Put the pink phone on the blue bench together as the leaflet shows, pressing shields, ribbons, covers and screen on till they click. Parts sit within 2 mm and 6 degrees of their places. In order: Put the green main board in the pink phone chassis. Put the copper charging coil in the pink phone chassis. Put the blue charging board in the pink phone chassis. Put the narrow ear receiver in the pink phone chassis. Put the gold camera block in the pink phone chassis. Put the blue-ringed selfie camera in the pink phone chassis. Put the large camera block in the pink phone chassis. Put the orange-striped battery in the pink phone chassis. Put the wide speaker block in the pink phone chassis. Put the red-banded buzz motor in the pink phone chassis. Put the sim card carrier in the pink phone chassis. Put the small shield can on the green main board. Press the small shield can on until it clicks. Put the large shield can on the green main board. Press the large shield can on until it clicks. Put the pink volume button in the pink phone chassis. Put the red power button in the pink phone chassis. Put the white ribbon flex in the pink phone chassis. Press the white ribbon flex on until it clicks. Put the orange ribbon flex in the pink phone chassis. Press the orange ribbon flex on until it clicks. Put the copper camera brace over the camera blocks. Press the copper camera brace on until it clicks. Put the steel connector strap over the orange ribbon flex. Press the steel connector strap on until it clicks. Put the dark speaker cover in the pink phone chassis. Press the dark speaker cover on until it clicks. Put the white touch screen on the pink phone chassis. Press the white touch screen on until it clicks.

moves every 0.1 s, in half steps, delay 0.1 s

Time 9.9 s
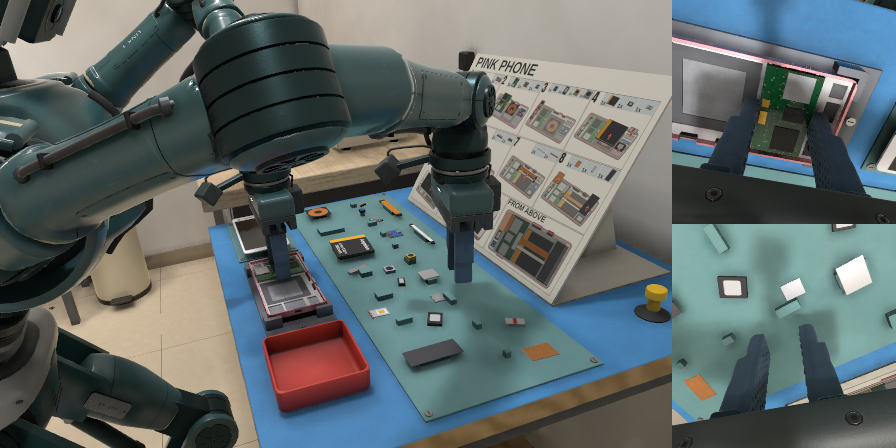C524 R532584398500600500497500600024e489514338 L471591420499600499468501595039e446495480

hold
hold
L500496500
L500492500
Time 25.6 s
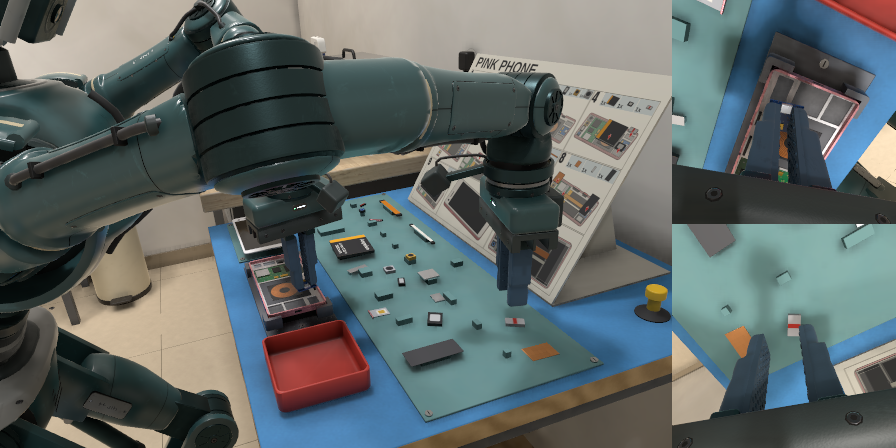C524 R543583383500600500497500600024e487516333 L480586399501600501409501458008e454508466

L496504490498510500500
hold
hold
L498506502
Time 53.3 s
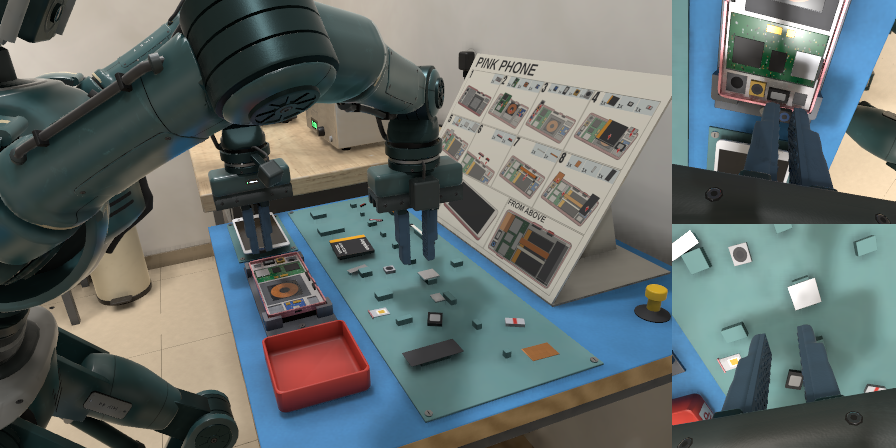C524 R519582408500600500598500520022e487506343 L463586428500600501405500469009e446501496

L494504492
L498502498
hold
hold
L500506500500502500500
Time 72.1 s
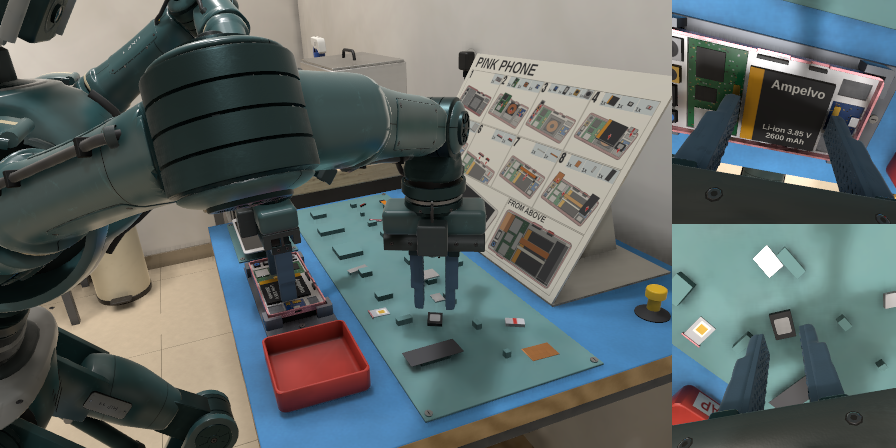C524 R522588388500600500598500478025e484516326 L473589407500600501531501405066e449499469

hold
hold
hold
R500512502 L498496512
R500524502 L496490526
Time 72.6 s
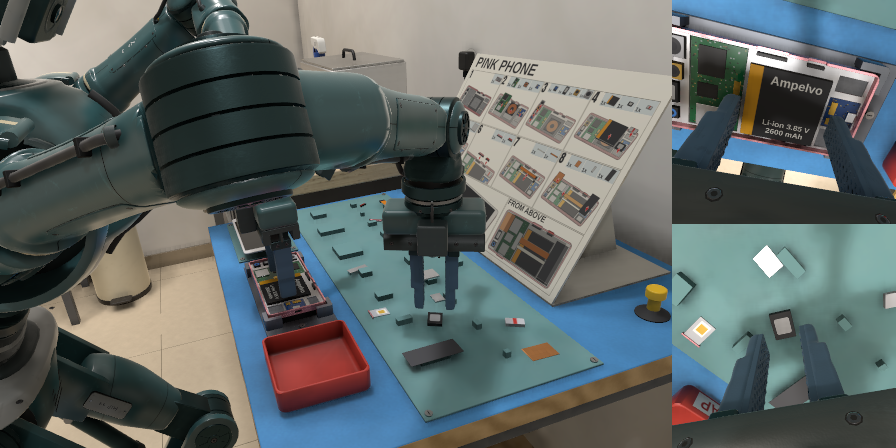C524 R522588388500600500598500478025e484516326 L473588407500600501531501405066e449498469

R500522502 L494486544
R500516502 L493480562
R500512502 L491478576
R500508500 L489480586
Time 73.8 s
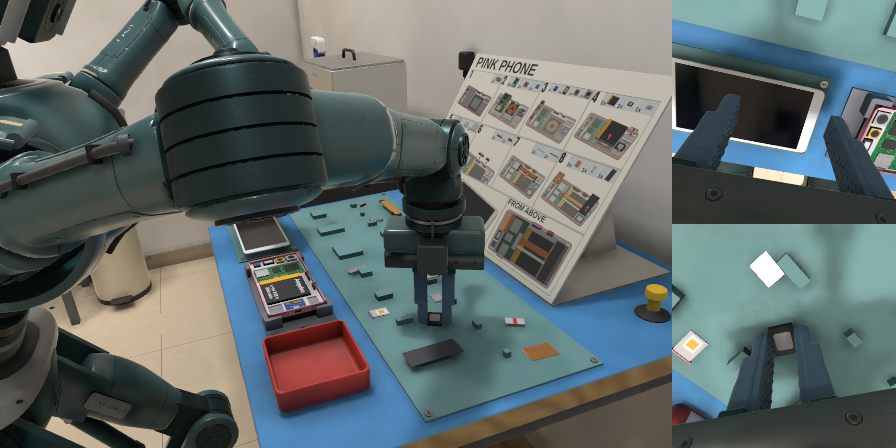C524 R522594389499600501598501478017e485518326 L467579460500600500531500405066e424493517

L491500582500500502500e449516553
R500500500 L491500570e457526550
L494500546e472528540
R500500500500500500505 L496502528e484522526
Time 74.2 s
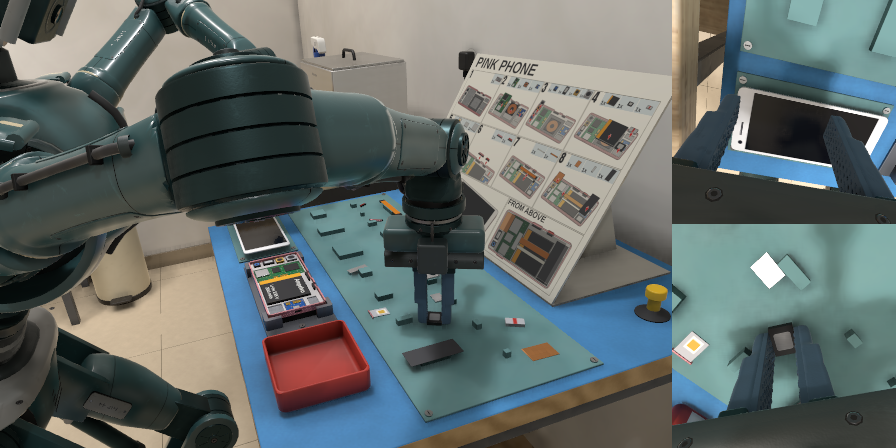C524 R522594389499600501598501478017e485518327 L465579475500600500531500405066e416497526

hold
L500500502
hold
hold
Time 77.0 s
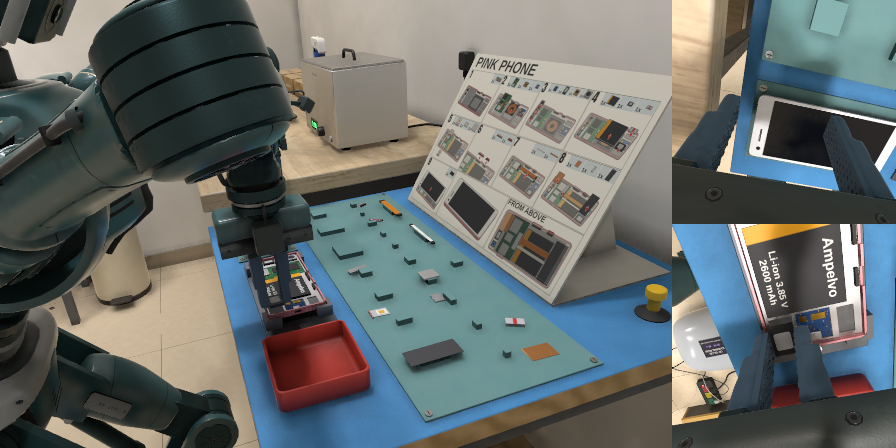C524 R472588395500600499595500531017e481510325 L465579479500600500531500405066e414500529

hold
R500502500
R500502500
hold
hold
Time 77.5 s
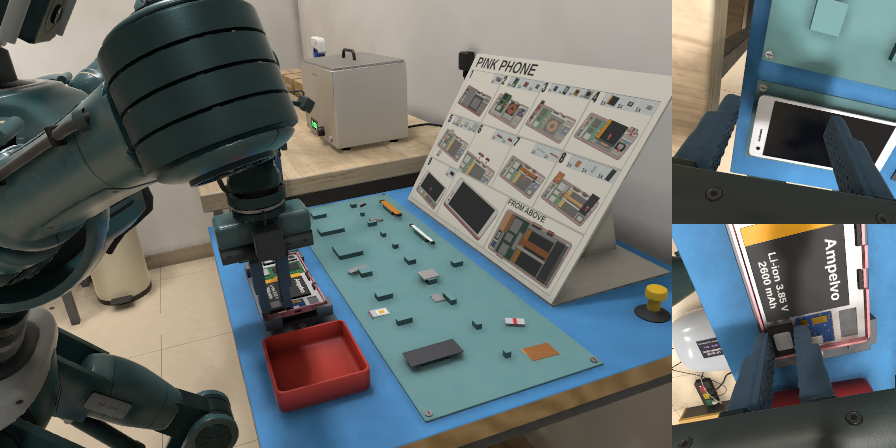C524 R472589395501600499595500531017e481511325 L465579479500600500531500405066e414500529

R500500500500500500510
R500500500500500500505
hold
hold
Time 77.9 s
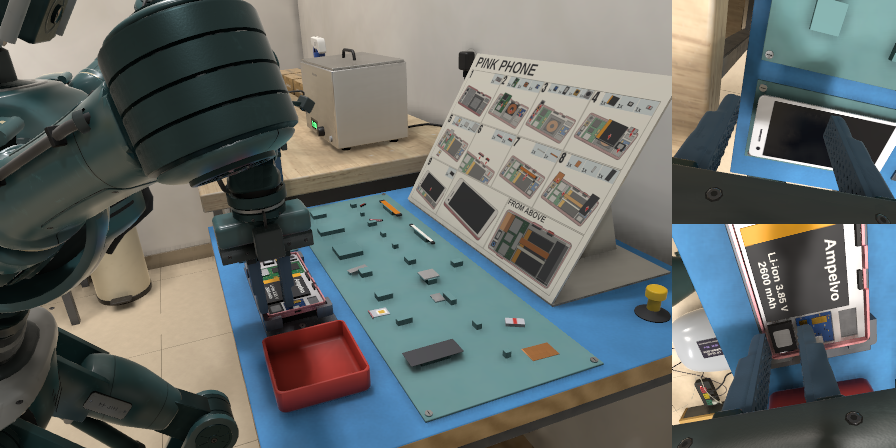C524 R472589395501600499595500531022e481511325 L465579479500600500531500405066e414500529

R500498500
R500494500
R500490500
R500486500
R500488500
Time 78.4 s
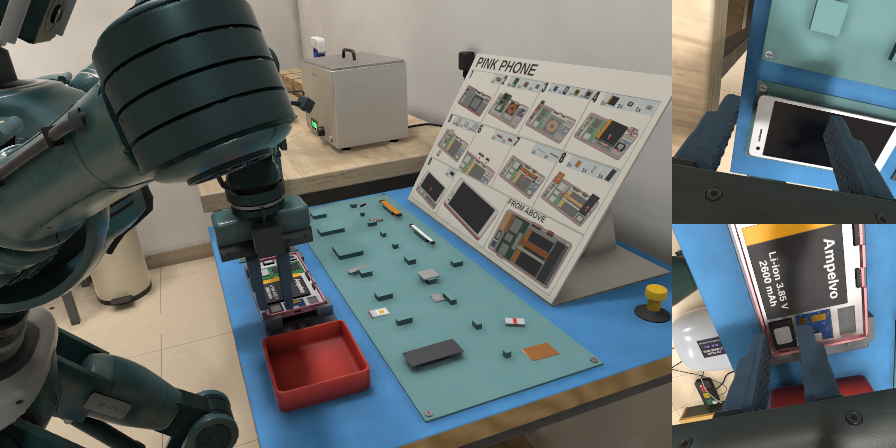C524 R472588395501600499595500531022e481510325 L465579479500600500531500405066e414500529

hold
hold
hold
R512496498500502500507
R526492496500506500500
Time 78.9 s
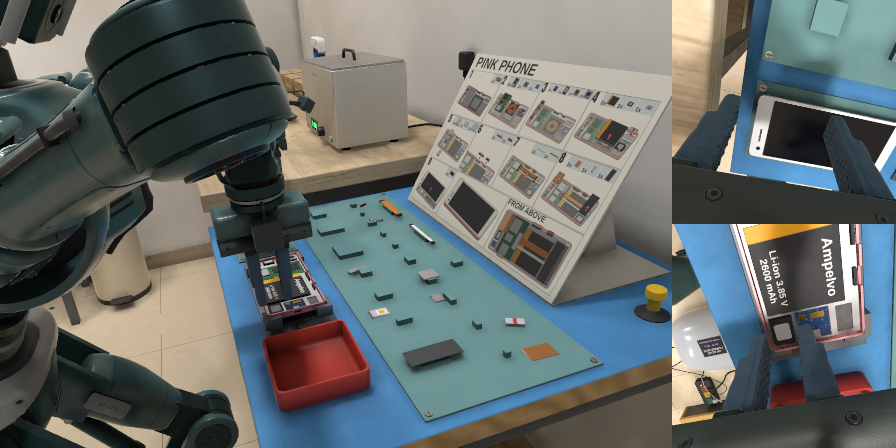C524 R472587395501600499595500531022e480510324 L465579479500600500531500405066e414500529

R546488492500512500500
R564486489500516500500
R580486487500518500500e494504486
R590486485500518500500e496502492
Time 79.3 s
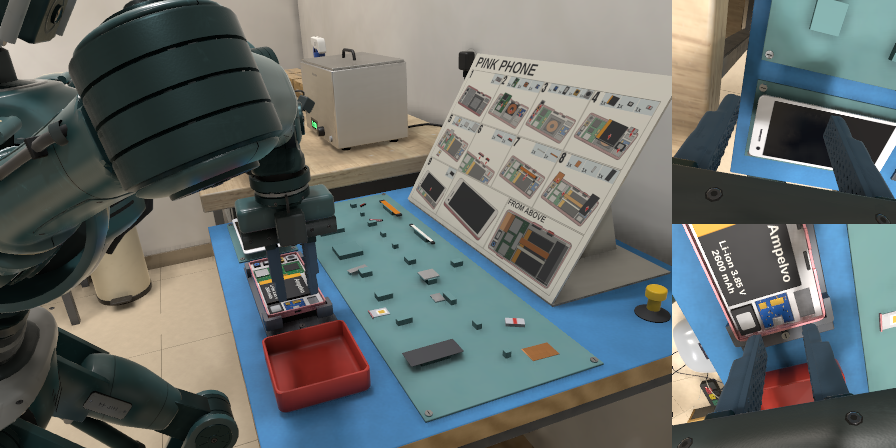C524 R482584394500600500597500523029e479511321 L465579479500600500531500405066e414500529

R596488485500520500500e502506498
R596494485500518500500e508508506
R596498483500518500500e510506512
R596500483500518498500
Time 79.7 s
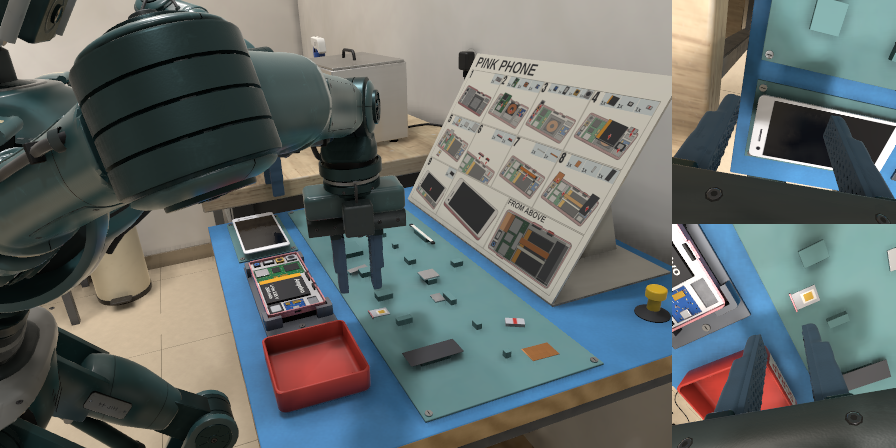C524 R502582391500600500600500509029e479513321 L465579479500600500531500405066e414500529

R594504485500518498500
R594508485500518500500
R594514485500518500500
R592518487500518498500
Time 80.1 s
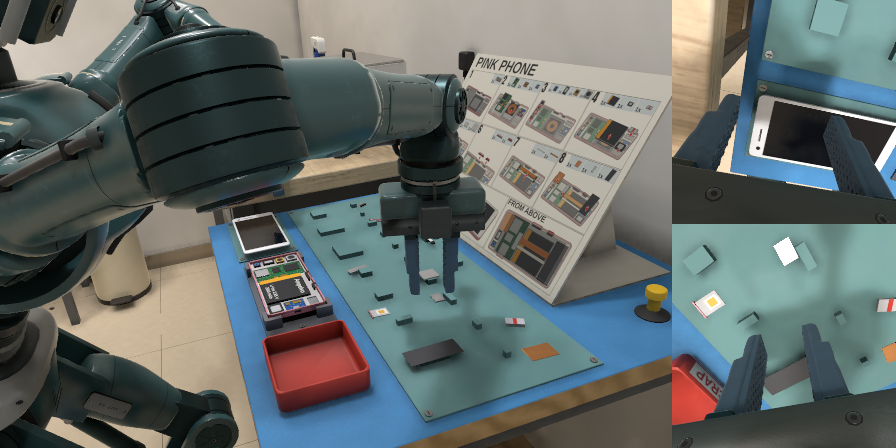C524 R523582387499600500600501495029e483515325 L465579479500600500531500405066e414500529

R582520489500518498500
R566520489500516498500
R546516494500512498500
R528510498500508498500
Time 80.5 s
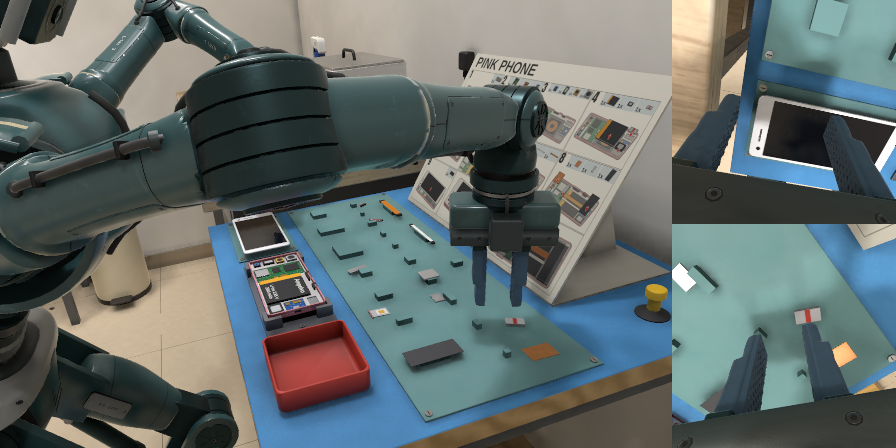C524 R541586384499600501598501481029e488519333 L465579479500600500531500405066e414500529

R512504500e504494512
Re502494506
R500500500
R500502500500500500500
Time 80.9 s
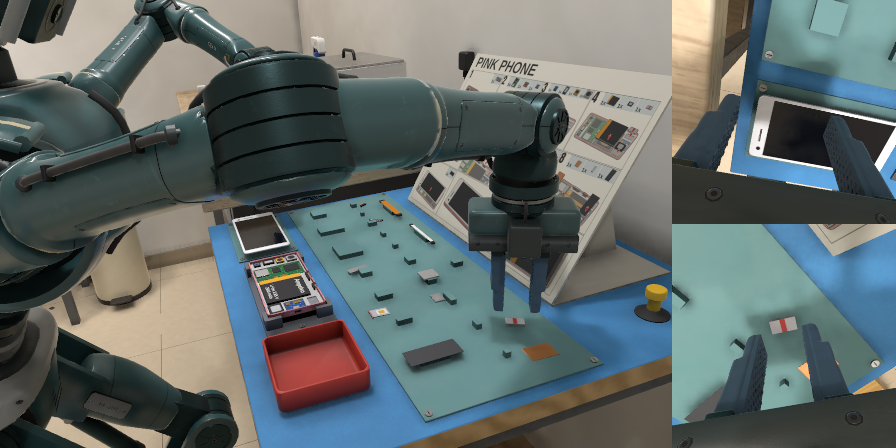C524 R545588384500600500598500478029e489519335 L465579479500600500531500405066e414500529

hold
R500512502
R502522504
R502524502
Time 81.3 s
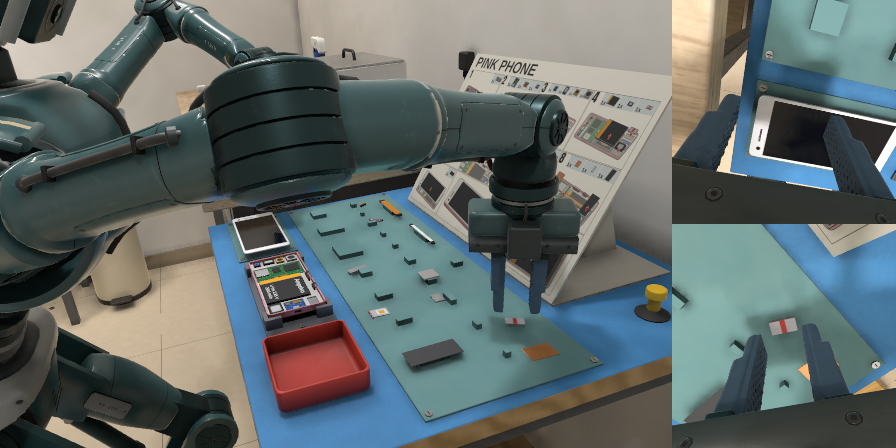C524 R545589384500600501598500478029e489520335 L465579479500600500531500405066e414500529

R500518502
R500512500
R500510500
hold
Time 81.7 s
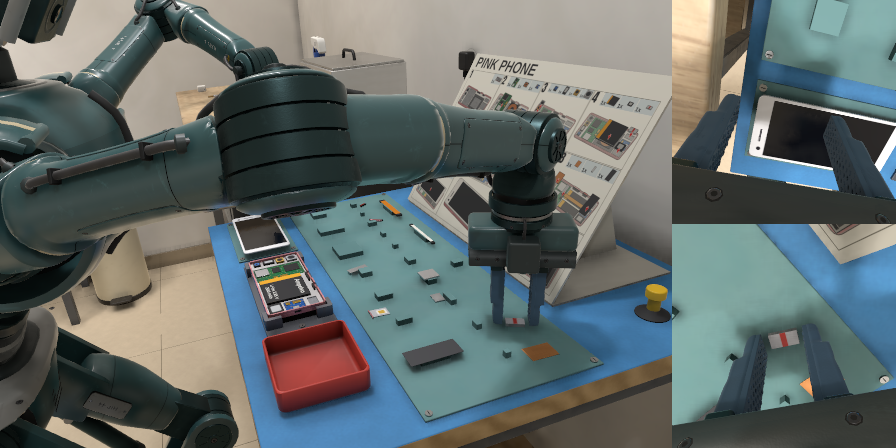C524 R545593384500600501598500478029e490522336 L465579479500600500531500405066e414500529

hold
R500500500500500500496
hold
R500500500500500500496
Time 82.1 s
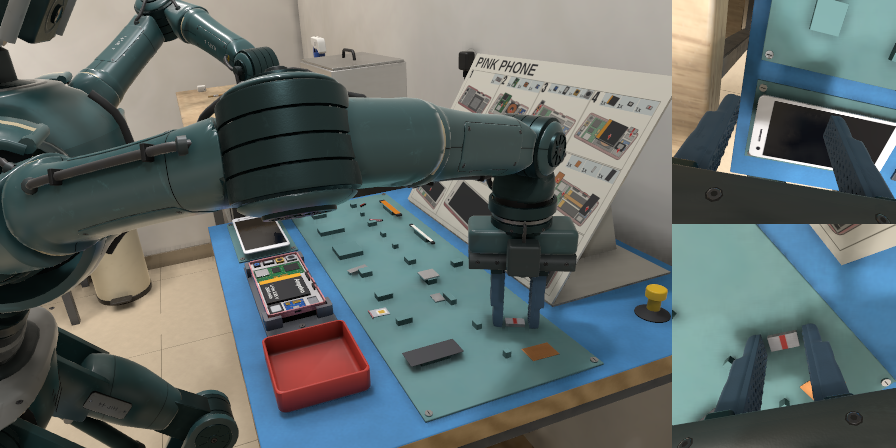C524 R545594384500600501598500478025e490522336 L465579479500600500531500405066e414500529

R500500500500500500496
hold
R500500500500500500496
hold
R500500500500500500496
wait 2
R500490500
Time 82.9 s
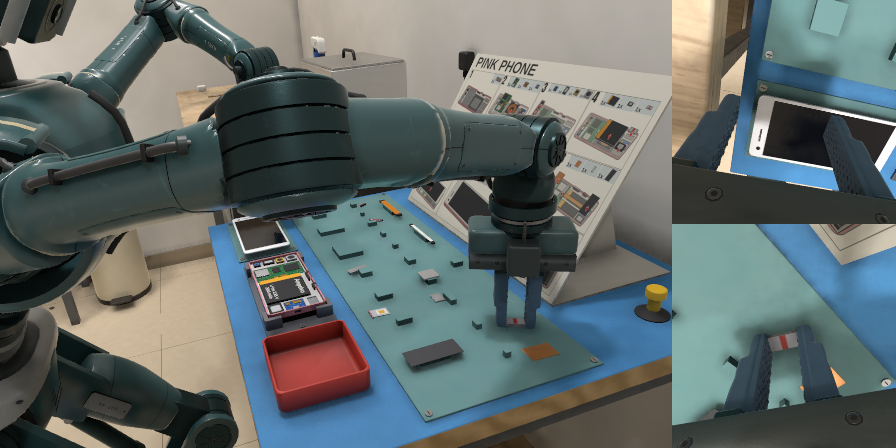C524 R545594384500600501598500478021e490522336 L465579479500600500531500405066e414500529

R500480500
R500474500
R496472500
R480468504500508502500
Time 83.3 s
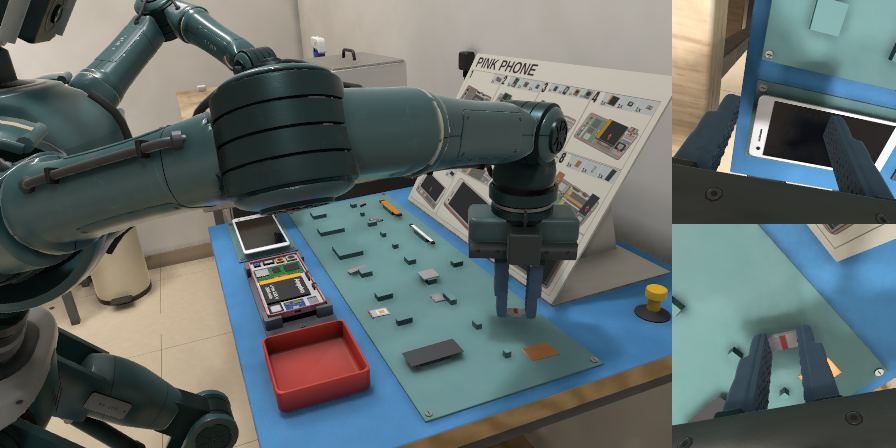C524 R545589384500600501598500478021e490521336 L465579479500600500531500405066e414500529

R458468510500518500500
R432472519500530500500
R408478523500542500500
R398484525500548500500e474468472
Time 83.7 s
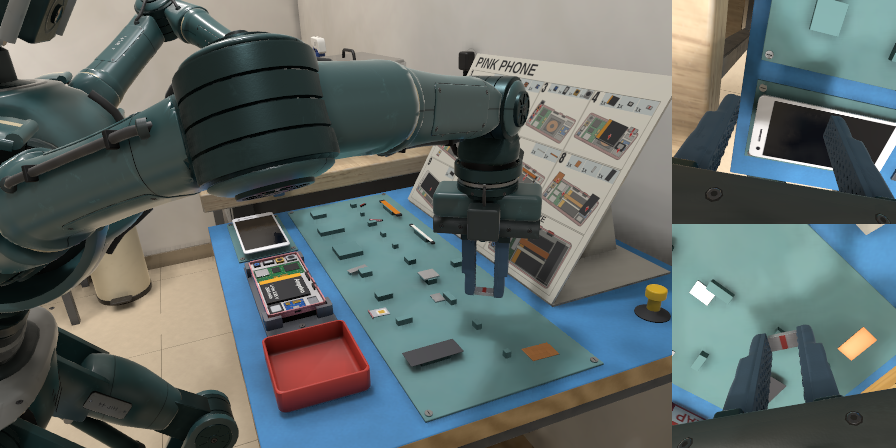C524 R534583387500600500592500461021e487516331 L465579479500600500531500405066e414500529

R396492525500548502500e480480476
R396500527500548502500e486496476
R398504527500548502500e490494486
R396508527500550502500e490484496
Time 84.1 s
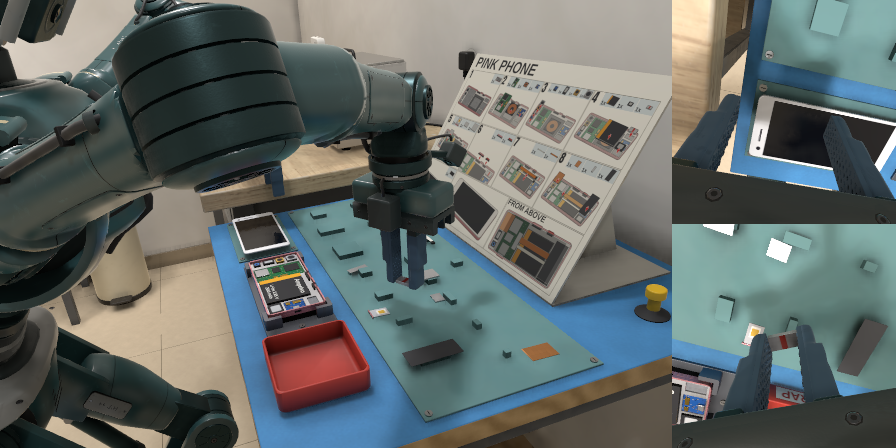C524 R511582393500600500572500431021e482512325 L465579479500600500531500405066e414500529

R400512525500548500500e492478502
R408516523502546500500
R424518521502542502500
R448516515500532502500
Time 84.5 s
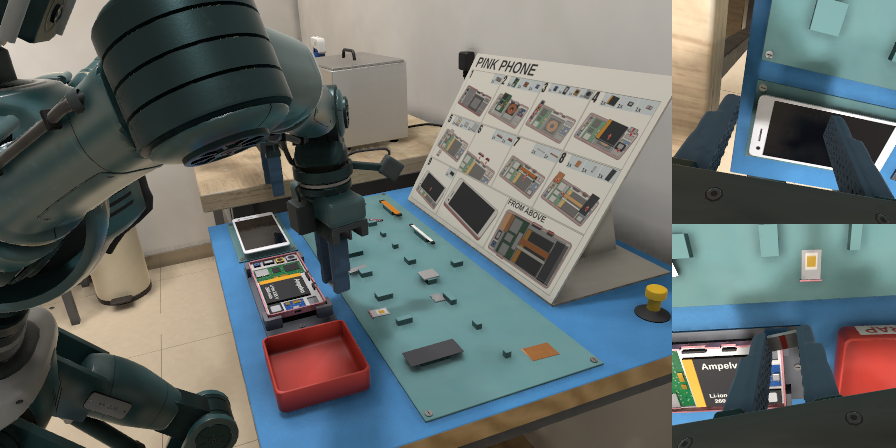C524 R490585398500600500543500410021e480508326 L465579479500600500531500405066e414500529

R470512508500520502500
R488506502
R496502500500502500500
R500500500
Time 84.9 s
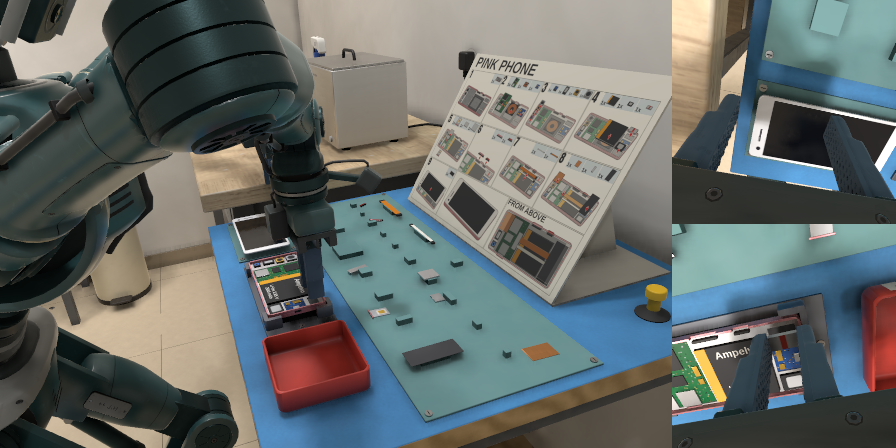C524 R484587399499600500531500405021e481507328 L465579479500600500531500405066e414500529

hold
hold
R500506500
R498512502500502502500
R498512502
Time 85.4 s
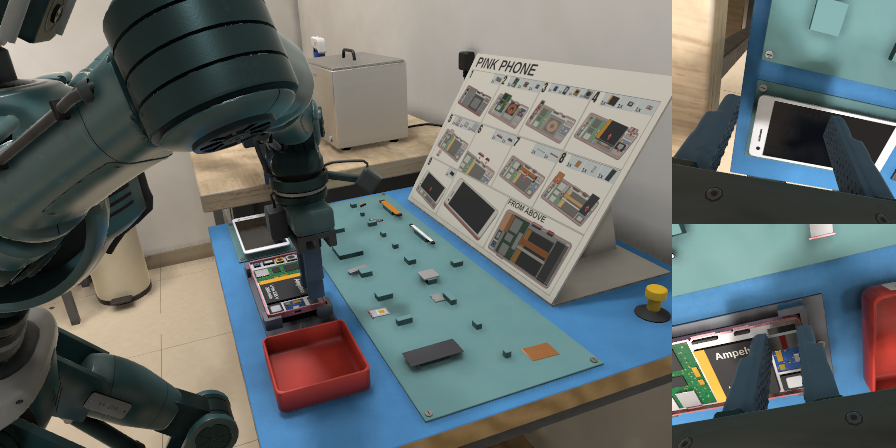C524 R484587399500600500531500405021e481507328 L465579479500600500531500405066e414500529

R500508502
hold
R500502500
hold
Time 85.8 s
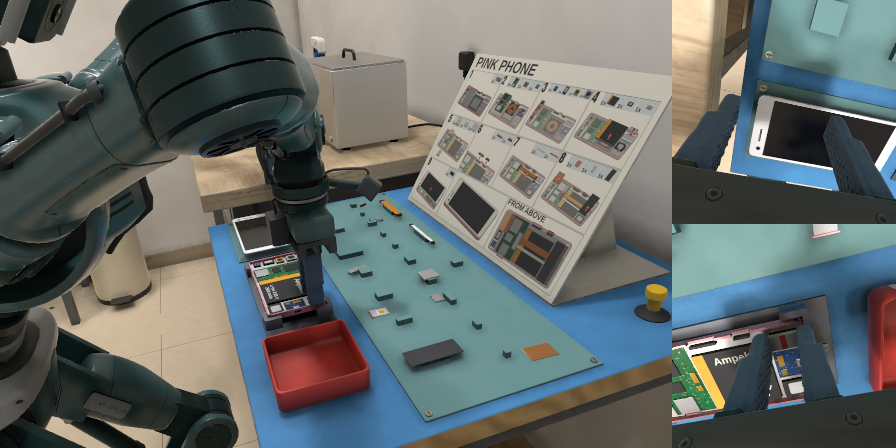C524 R484589399499600500530500405021e482508329 L465579479500600500531500405066e414500529

hold
hold
R498500500
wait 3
R500500500500500500510
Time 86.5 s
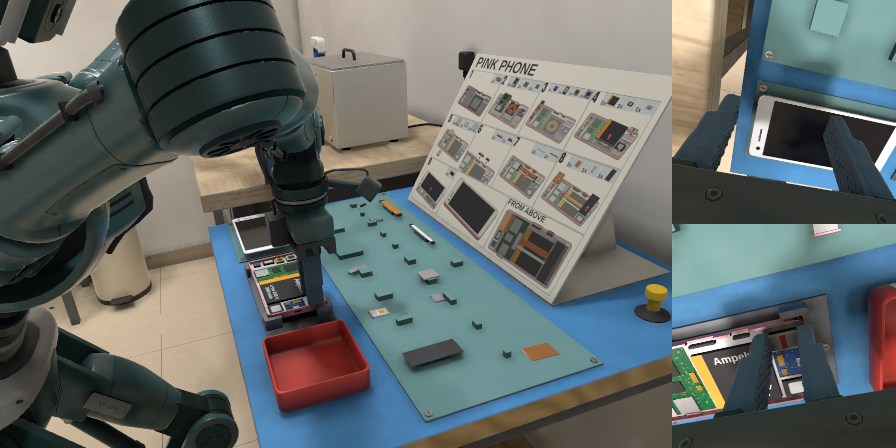C524 R484589399499600500530500405021e482508329 L465579479500600500531500405066e414500529

R500500500500500500505
hold
hold
R500498500
R500494500
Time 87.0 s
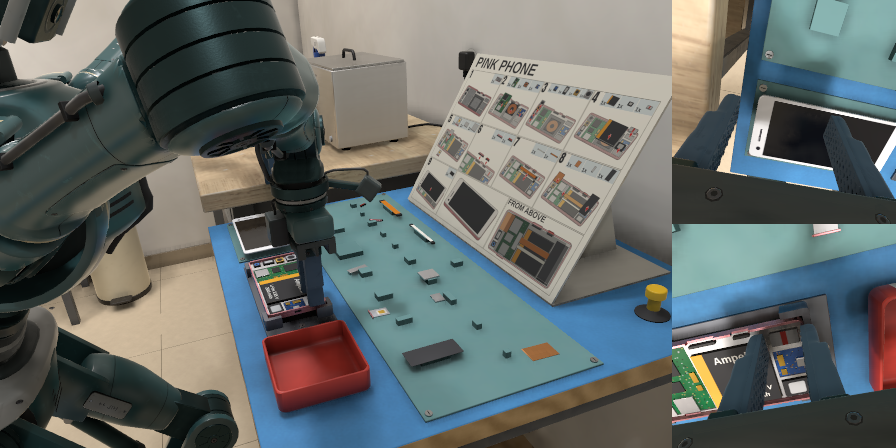C524 R484589399499600500530500405026e482508329 L465579479500600500531500405066e414500529

R500490500
R500486500
R500488500
hold
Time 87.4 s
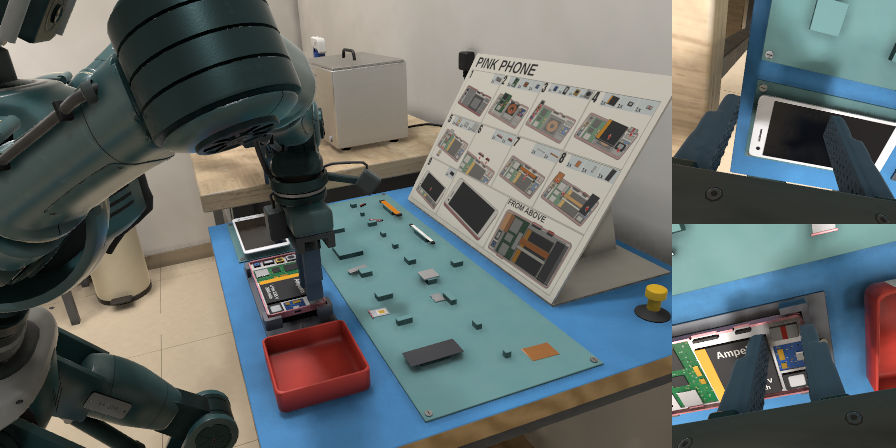C524 R484587399499600500530500405026e481507329 L465579479500600500531500405066e414500529

hold
hold
R538492486500502500500
R576488473500504500500
R580504469500504500500
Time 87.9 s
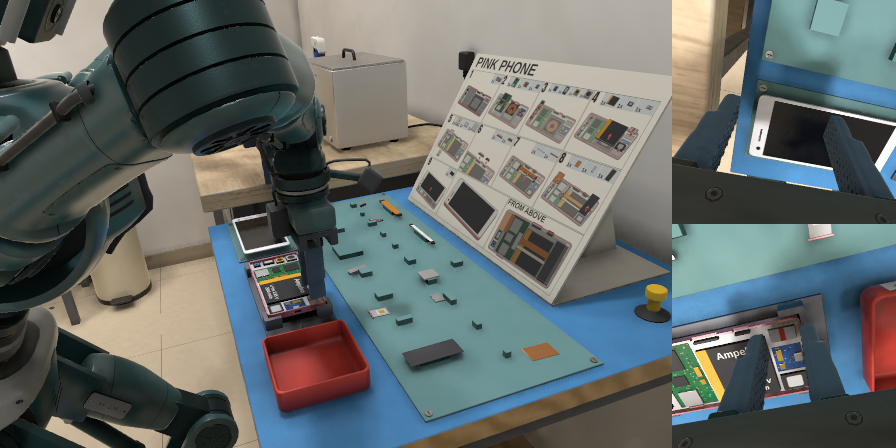C524 R487586398499600500530500405026e481508327 L465579479500600500531500405066e414500529

R564522475500504500500e506532484
R536518486e508530492
R514506496
R502500500
